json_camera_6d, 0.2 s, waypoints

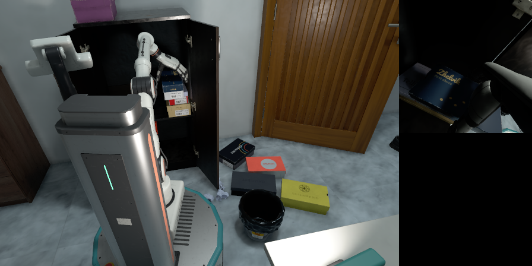R -178 -346 1549, -2 72 70, 99 -9 13, 136, tips 21 -20 173, 29 151 176, 6 153 176, -18 154 170, -40 151 143. Base. Camera 1315, -5 -83 -56
{"arm": {"position": [-0.178, -0.346, 1.549], "rotation": [-0.154, -0.690, 0.707, 0.988, -0.091, 0.127], "gripper": 0.136, "thumb": [0.021, -0.020, 0.173], "index": [0.029, 0.151, 0.176], "middle": [0.006, 0.153, 0.176], "ring": [-0.018, 0.154, 0.170], "little": [-0.040, 0.151, 0.143]}, "base": [0.000, 0.000, 0.000]}

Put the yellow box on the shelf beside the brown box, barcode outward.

{"arm": {"position": [-0.178, -0.343, 1.539], "rotation": [-0.154, -0.690, 0.707, 0.988, -0.091, 0.127], "gripper": 0.136, "thumb": [0.021, -0.020, 0.173], "index": [0.030, 0.156, 0.173], "middle": [0.006, 0.153, 0.176], "ring": [-0.018, 0.153, 0.171], "little": [-0.040, 0.151, 0.144]}, "base": [0.000, 0.000, 0.000]}
